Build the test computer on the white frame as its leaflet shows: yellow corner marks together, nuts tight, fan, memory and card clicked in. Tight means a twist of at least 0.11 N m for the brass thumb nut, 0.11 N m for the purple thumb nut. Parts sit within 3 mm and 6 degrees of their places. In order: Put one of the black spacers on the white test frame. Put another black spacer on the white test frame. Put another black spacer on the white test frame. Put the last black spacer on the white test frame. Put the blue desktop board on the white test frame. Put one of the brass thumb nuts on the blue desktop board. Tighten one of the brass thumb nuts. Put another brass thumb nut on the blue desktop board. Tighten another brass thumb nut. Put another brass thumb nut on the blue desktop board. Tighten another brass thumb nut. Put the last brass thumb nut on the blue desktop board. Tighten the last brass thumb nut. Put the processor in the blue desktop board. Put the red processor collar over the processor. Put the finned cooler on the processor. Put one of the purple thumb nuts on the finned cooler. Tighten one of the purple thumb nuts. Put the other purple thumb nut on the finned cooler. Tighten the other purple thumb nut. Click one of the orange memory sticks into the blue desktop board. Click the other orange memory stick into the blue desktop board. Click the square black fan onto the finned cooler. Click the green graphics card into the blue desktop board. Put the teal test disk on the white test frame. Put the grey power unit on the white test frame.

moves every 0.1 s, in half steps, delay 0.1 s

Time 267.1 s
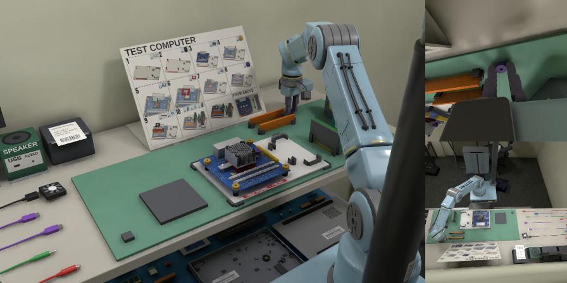C530 R558654557501600500585499552017e566575480

R500500500500500500490
hold
hold
hold
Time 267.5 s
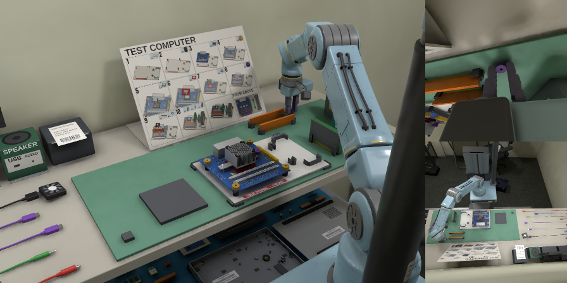C530 R558654557501600500585499552017e566575480

hold
R500488500
R500476500
R500464500
R497456495500494500500
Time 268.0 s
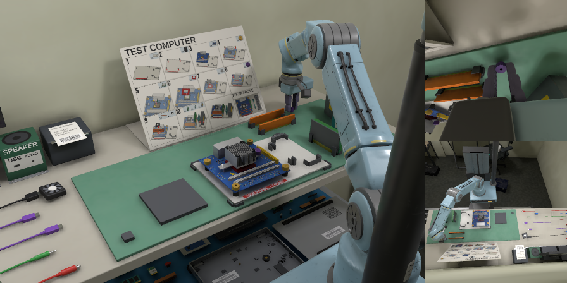C530 R558651557501600500585499552017e566573479

R481452470500466500500
R462456440500436500500
R449462419500416500500
R444472407498408499500
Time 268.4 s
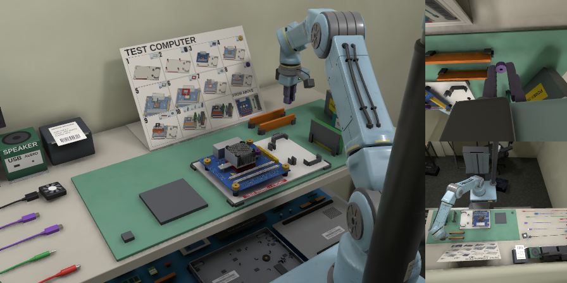C530 R553642551500600501569499572017e566564473

R441478400498404499500
R441480402500406500500
R441480402500406500500
R441480402498406499500
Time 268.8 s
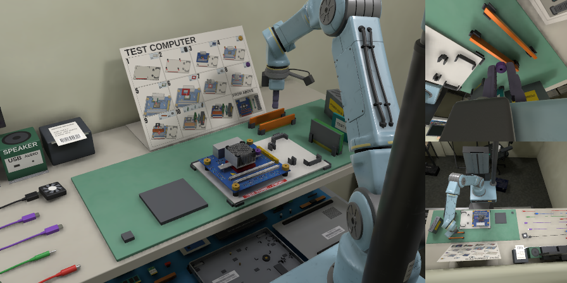C530 R539636527500600501495499600017e566546456

R441482402498404499500
R441482402498406501500
R441480402498406501500
R440480404499406502500
